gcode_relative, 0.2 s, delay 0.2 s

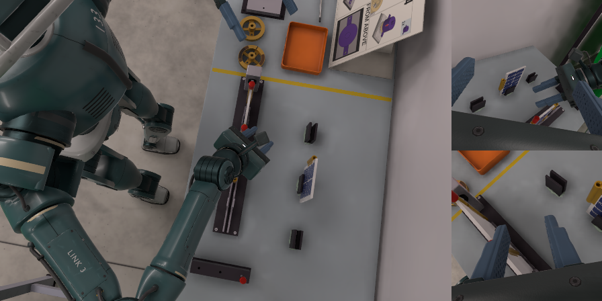R 452 -30 205, 40 58 -71, 83 -56 0, 40. L 416 148 409, 63 -72 -29, -72 -68 11, 110. Base. Camera 410 -262 1070, -4 21 -98, 98 18 0

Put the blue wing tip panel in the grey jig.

T1 G91 G1 X25.4 Y-12.7 Z-0.3 A0.1 B0.1 C5.0 S40.1
